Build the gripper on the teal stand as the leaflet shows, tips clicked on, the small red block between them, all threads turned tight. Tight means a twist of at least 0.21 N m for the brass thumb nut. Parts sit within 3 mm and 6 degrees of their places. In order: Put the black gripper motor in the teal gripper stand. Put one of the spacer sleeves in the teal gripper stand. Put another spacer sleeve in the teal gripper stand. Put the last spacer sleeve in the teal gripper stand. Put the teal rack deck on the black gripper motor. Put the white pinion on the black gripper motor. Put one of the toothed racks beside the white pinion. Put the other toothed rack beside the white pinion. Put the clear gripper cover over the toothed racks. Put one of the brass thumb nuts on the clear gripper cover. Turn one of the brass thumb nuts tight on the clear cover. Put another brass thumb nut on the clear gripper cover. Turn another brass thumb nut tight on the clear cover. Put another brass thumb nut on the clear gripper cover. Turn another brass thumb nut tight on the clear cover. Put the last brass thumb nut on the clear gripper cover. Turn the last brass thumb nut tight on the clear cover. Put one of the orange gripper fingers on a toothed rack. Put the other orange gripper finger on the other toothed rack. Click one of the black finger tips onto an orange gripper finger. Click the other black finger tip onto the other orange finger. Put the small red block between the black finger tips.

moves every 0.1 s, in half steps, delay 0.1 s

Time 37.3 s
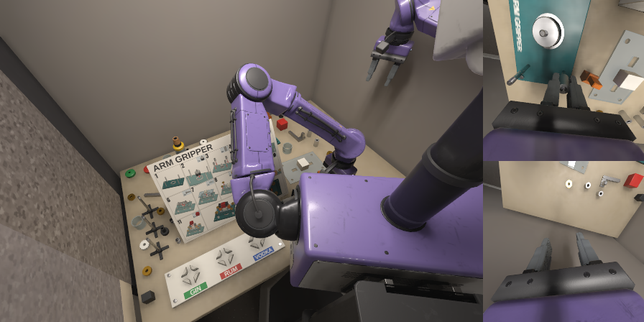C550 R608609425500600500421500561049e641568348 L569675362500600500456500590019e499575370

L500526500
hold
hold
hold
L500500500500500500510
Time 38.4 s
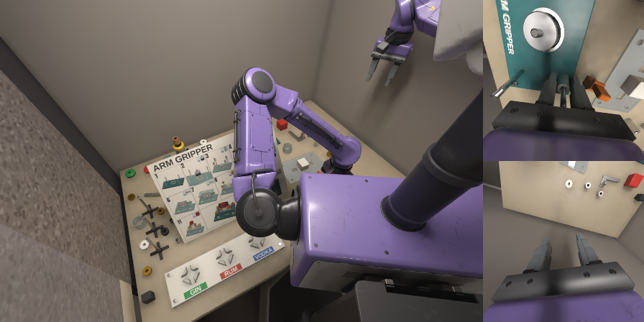C550 R608609425500600500421500561049e641568348 L569681362501600500456500590029e501578372

L494386506e452454468
L478386526e434464469
L453406556e420480472
L433430583e410498477
L420446598e411510479
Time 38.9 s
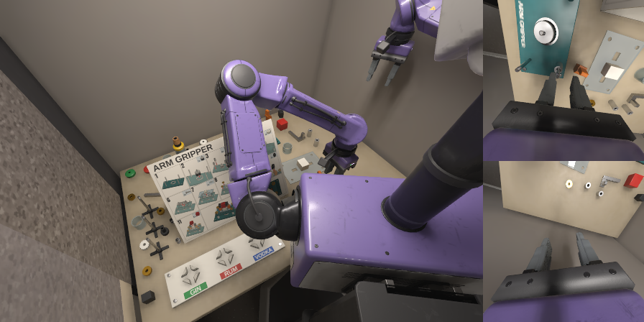C550 R608609424500600500421500561049e641568348 L566660366501600501456500590029e489570366

L415452604e417516479
L413454605e428518478
R492514503502498498500 L413454603e437518481
R475540510504494496500 L413454605e447516482
R454570518509490493500 L413460605e457518487
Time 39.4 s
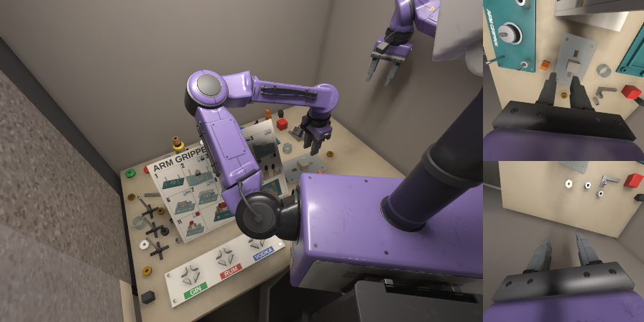C550 R608610425500600500421500561049e641568348 L549649388501600500456501590029e471573361

R440592525511486491500 L411468609e467520491
R431604531515484491491 L409480611e474524498
R427610530515484491500 L409490611e482526505
R425610530517484493500 L409500611e491528511
R425610530517484493500 L409506611e497530516
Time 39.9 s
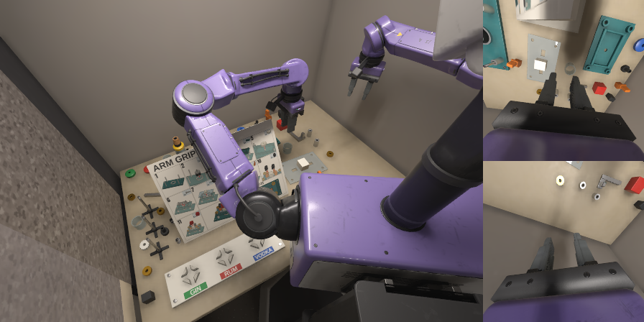C550 R596628430506600508416501554040e637575354 L531643410501600499456501590029e464577360

R425612530517482493500 L411512607502498502500e505528518
R425612532517482493500 L416514600e510530523
R425612532517482493500 L429516585
R427610532517484493500 L449520562
R429604528517484493500 L469520538
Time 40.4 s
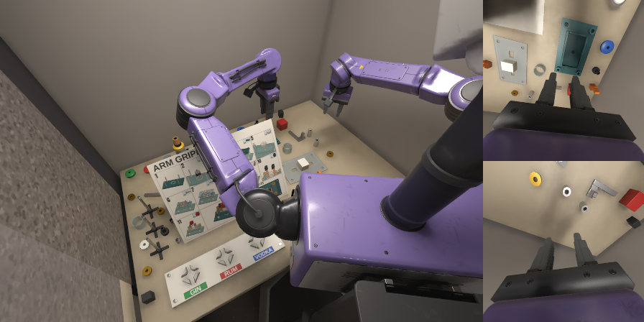C550 R580652437510598520410500543040e627586360 L513644432501600499455501589029e465583363

R436594525516486495500 L484514519
R446578522514488495500
R461558517510490497500
R475536512508494499500
hold
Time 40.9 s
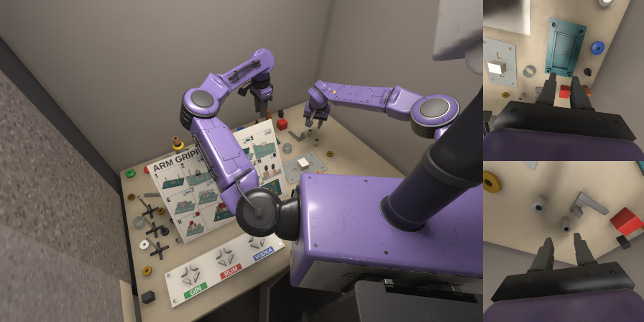C550 R568671442511595530406500534040e614599363 L509647437501600500455500589029e466585365

R496506504
R500502500
hold
hold
hold
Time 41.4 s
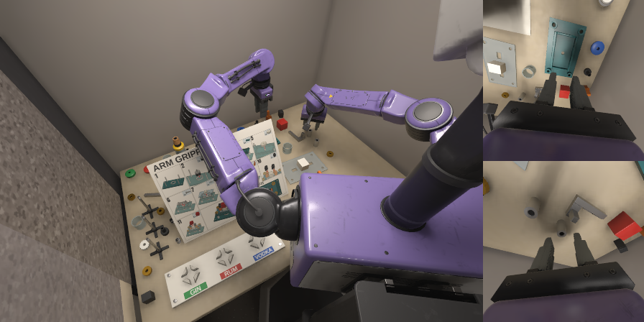C550 R566673442511594532405500533040e613601363 L509647437501600500455500589029e466585365

R502520498
R502538496
R502548496
R500540498
R500526500
hold
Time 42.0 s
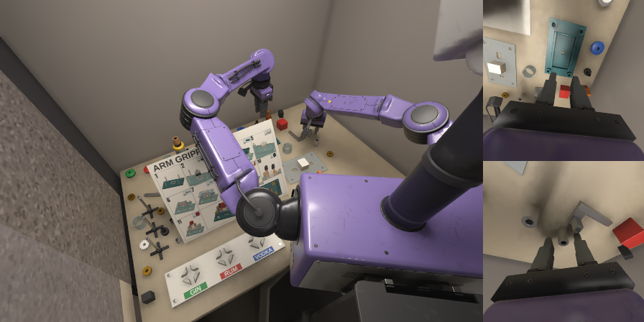C550 R566680442511594532406500533040e613604363 L509647437501600500455500589029e466585365

hold
R500500498500500500460
hold
hold
hold
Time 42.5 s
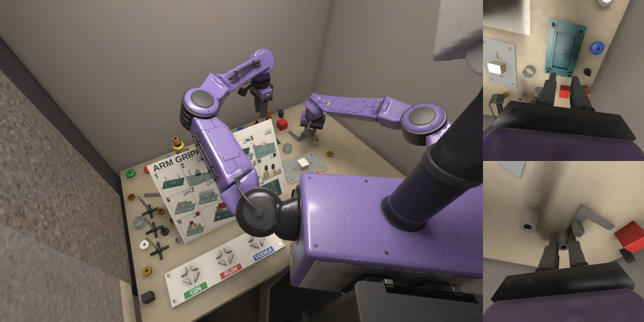C550 R566681442511594532406500533019e613605363 L509647437501600500455500589029e466585365

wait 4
R501468490500502500500
R504438476500506500500
R509422443500512500500
R514430407498522500500
R516446379498528500500
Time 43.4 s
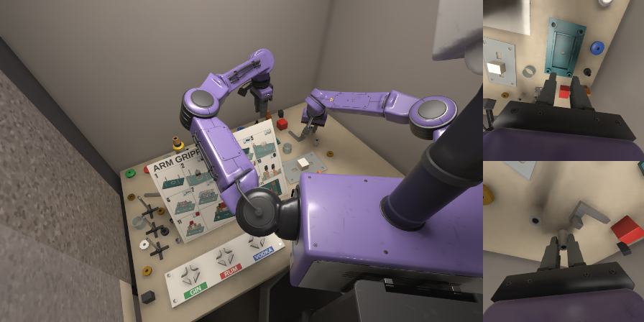C550 R567674438512594532407499536018e617598363 L509647437501600500455500589029e466585365

R519460365498532500500
R519470359498532500500
R520476357498534498500
R520476357498534498500
R520476357498534498500
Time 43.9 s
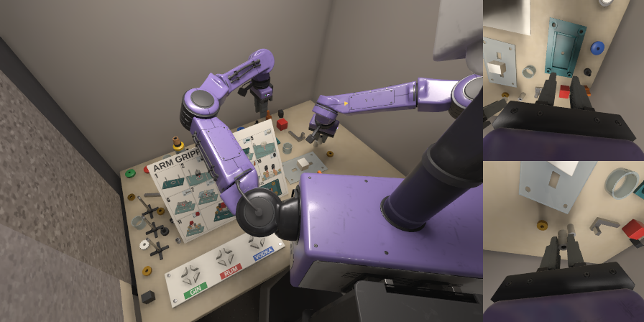C550 R570665411518594529416499555018e628581358 L509647437501600500455500589029e466585365

R520476357498534500500
R520476357498534500500
R518476357498534500500
R518476357498534500500
R518476357498534498500e510468477
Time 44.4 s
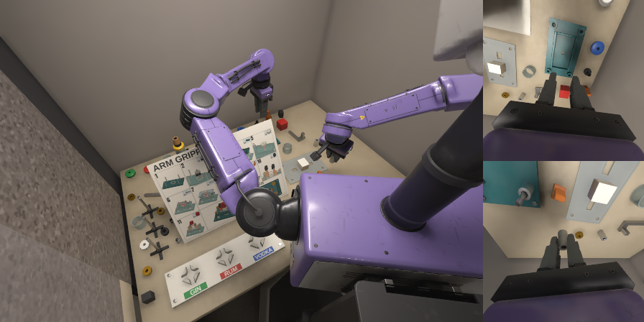C550 R574659381524594524432499573018e634571352 L509647437501600500455500589029e466585365

R519476359498532498500e508472479
R519478369498530498500e505478482
R515482385498528500500e505486488
R511486411498522500500
R509490435498516500500
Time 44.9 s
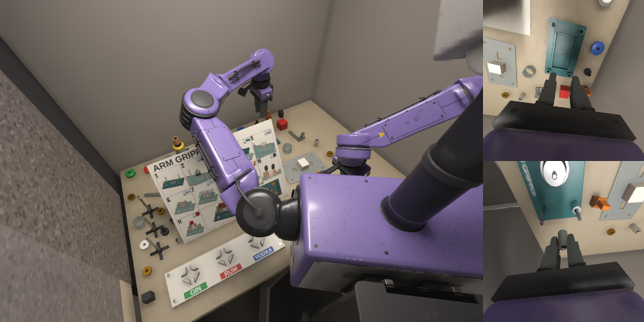C550 R577655353529594518450499586018e636566348 L509647437501600500455500589029e466585365

R505494462
R501496482498504500500
R500498494
hold
hold
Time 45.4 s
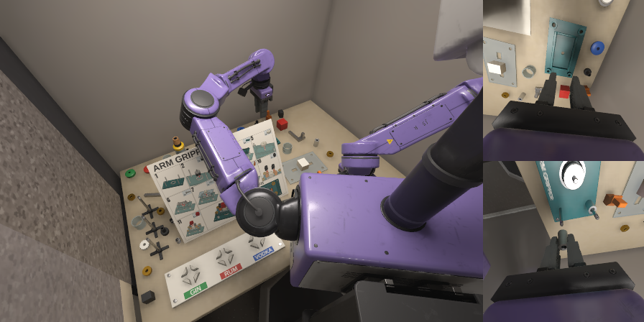C550 R578653345530594515456500590018e636565347 L509647437501600500455500589029e466585365

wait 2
R498516498
R498530498
R498538498
R498532500
R500526500
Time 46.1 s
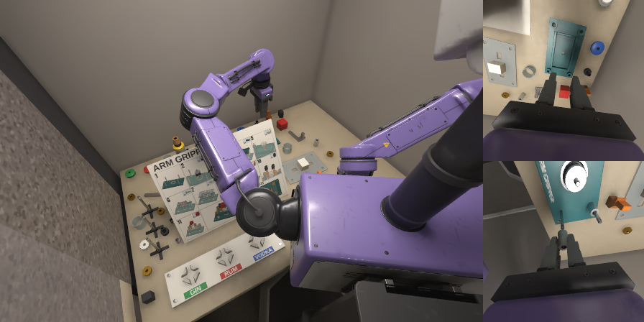C550 R578657344531594515456500590018e635567349 L509647437500600500455500589029e466585365

R500520498
R500514498
hold
hold
hold
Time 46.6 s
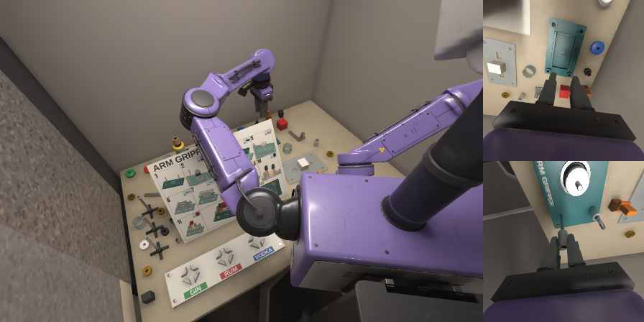C550 R578661345531594515456500590018e633569351 L509647437500600500455500589029e466585365

R498528498
R498558498
R498578500
R498580500
R498564498
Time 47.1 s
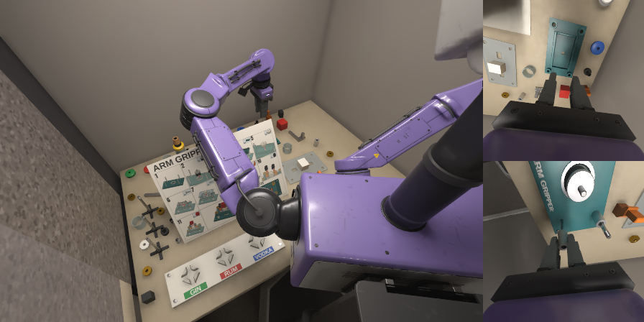C550 R578669345531594515456500590018e630572353 L509647437500600500455500589029e466585365

R498546498
R498526498
hold
hold
hold
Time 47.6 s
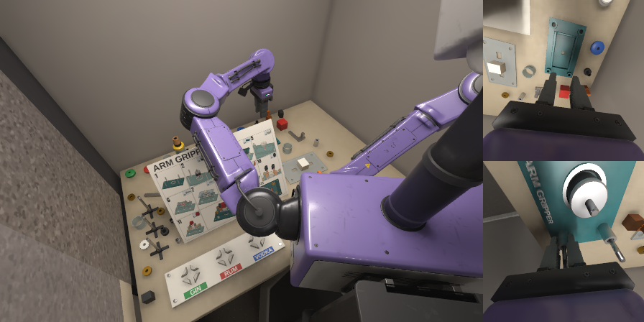C550 R578678345531594515456500590018e626577357 L509647437500600500455500589029e466585365

R498502498500500500511
hold
hold
hold
R502482500
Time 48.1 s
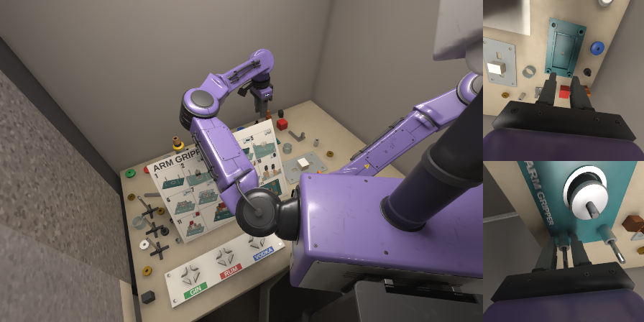C550 R578679344531594515456500590029e626578357 L509647437501600500455500589029e466585365

R502450500
R500416506500500502500
R499392514
R497402540498500504500
R494434578495500508500
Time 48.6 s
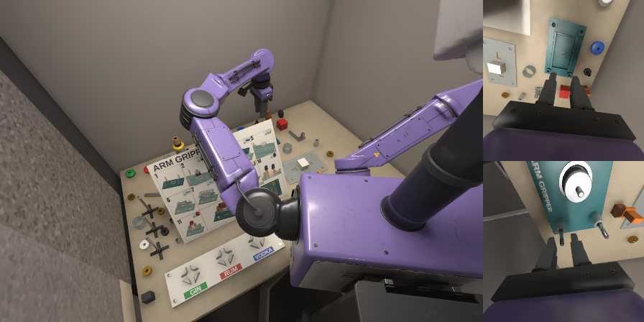C550 R578665346530594515456499590029e631572353 L509647437501600500455500589029e466585365

R491472610493500511500
R490498630493500513500
R489514634493500513500
R489522634493500513500
R487526631493500515511
